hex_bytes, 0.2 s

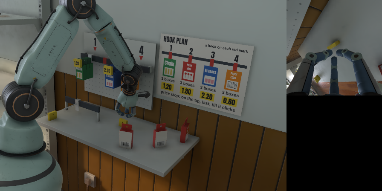R -50 534 1234, -9 88 46, -23 43 -87, 12, tips 0 -14 146, 12 7 146, -12 7 146. Base. Camera 626, 2 34 94, 100 -6 0

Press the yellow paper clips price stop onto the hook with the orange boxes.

7F0768918804822AD9E99800800800800800800800800800800800800
